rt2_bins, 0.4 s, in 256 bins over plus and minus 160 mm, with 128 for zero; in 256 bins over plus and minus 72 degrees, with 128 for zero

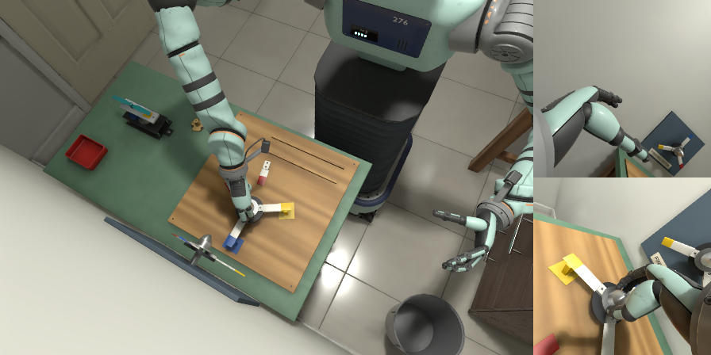R 566 -121 52, 0 0 -100, 84 54 0, 28, tips 13 19 105, 20 60 105, 5 59 105. L 474 283 178, 48 -87 11, -86 -49 -12, 81, tips 13 10 103, 18 -89 104, 3 -89 105. Base. Camera 722 124 867, -27 -27 -92, -48 87 -11

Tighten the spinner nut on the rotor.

0 129 129 128 128 128 159 168 128 128 128 128 128 128 128 128 128 128 128 128 128 128 128 0 128 128 128 128 128 128 128 128 128 128 128 128
